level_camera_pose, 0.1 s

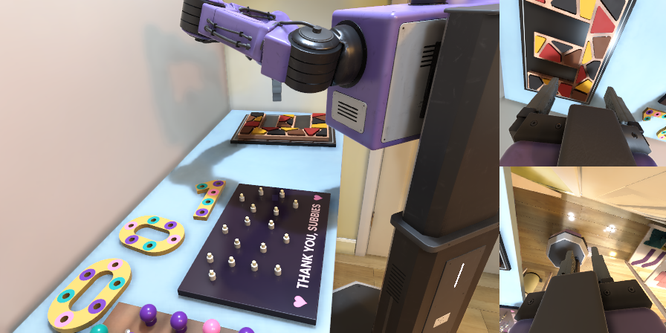R 558 330 1091, 0 100 0, 99 0 16, 33. L 78 308 1062, 0 100 1, -10 1 -100, 90. Base. Camera 473, -3 49 87, 100 6 0
R639583523500600500599500516033 L519577516500600501490501400090 B500500500

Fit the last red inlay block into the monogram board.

L518573510500600500502500400090
